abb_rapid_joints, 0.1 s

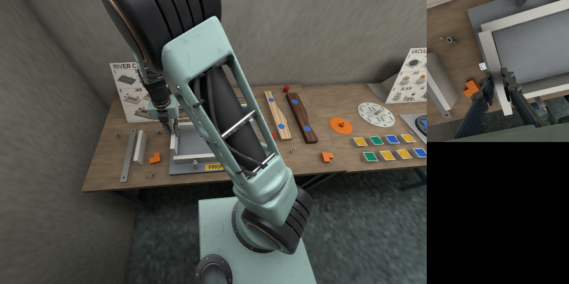R joints -48 34 -16 106 13 43 25, 419 270 967, -2 -1 -100, -1 -100 1, 17. Torso joints 431. Base. Head -5 58. Camera -11 129 1553, 53 -5 -85, -9 -100 0
MoveAbsJ [-47.8,33.9,-16.4,106.2,13.2,42.9,24.6], vmax, fine, tool0;
g_MoveTo 17.1;
Set_torso [430.7];
Set_base [0.0,0.0,0.0];
Set_head [-4.9,57.9];

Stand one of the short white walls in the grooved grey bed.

MoveAbsJ [-48.5,33.9,-16.6,107.1,12.9,41.3,25.2], vmax, fine, tool0;
g_MoveTo 0.5;
Set_base [0.0,-0.3,0.0];
